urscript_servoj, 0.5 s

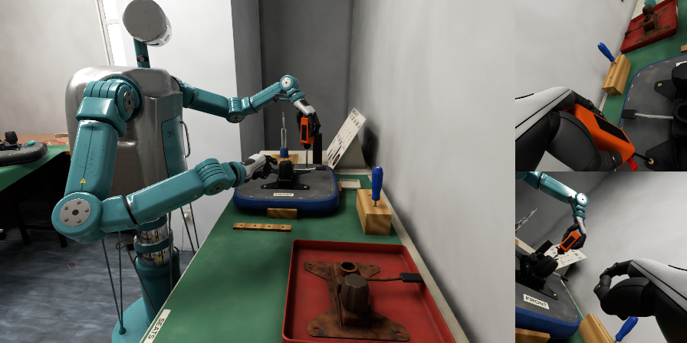R joints 2 44 -7 123 84 -32 -40, 457 -174 187, 45 49 -74, 50 55 67, 0, tips 33 78 94, 29 110 121, 5 40 64. L joints 67 34 -34 76 69 -81 -26, 614 237 240, 3 -1 -100, -65 76 -3, 36, tips 16 -21 124, 22 -72 126, 4 -73 125. Torso joints 300. Base. Camera 478 -994 492, -6 95 -32, 100 5 -5
servoj([0.0325, 0.7595, -0.1179, 2.1402, 1.4595, -0.5577, -0.6924]) # right
rq_move(255) # right
set_thumb([0.033, 0.078, 0.094]) # right
set_index([0.029, 0.110, 0.121]) # right
set_middle([0.005, 0.040, 0.064]) # right
servoj([1.1629, 0.5938, -0.5871, 1.3320, 1.2129, -1.4163, -0.4619]) # left
rq_move(159) # left
set_thumb([0.016, -0.021, 0.124]) # left
set_index([0.022, -0.072, 0.126]) # left
set_middle([0.004, -0.073, 0.125]) # left
set_torso([0.300])
set_base([0.000, 0.000, 0.0000])

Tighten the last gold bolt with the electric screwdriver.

servoj([0.0353, 0.7586, -0.1198, 2.1379, 1.4586, -0.5586, -0.6918]) # right
servoj([1.1499, 0.5919, -0.5883, 1.3252, 1.2093, -1.4012, -0.4725]) # left
rq_move(199) # left
set_thumb([0.020, -0.052, 0.114]) # left
set_index([0.021, -0.050, 0.119]) # left
set_middle([0.003, -0.067, 0.123]) # left
